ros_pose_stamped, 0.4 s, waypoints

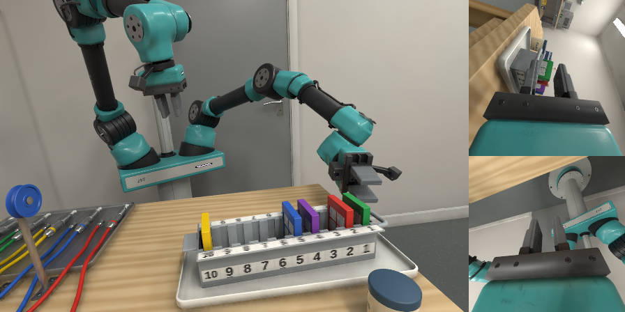R 576 -98 258, -21 15 -97, -55 -84 -2, 22. L 928 167 85, 81 -56 -15, 15 -5 99, 30. Camera 1188 -255 291, -85 45 -26, 49 87 -9
right_pose: {position: {x: 0.5756, y: -0.0980, z: 0.2583}, orientation: {x: -0.951, y: 0.282, z: 0.122, w: 0.045}}
right_gripper: {position: 0.0220}
left_pose: {position: {x: 0.9277, y: 0.1671, z: 0.0846}, orientation: {x: 0.665, y: 0.368, z: 0.289, w: 0.583}}
left_gripper: {position: 0.0299}

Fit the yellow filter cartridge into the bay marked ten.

right_pose: {position: {x: 0.5754, y: -0.0979, z: 0.2583}, orientation: {x: -0.951, y: 0.282, z: 0.121, w: 0.045}}
left_pose: {position: {x: 0.9016, y: 0.1888, z: 0.1156}, orientation: {x: 0.666, y: 0.366, z: 0.287, w: 0.583}}
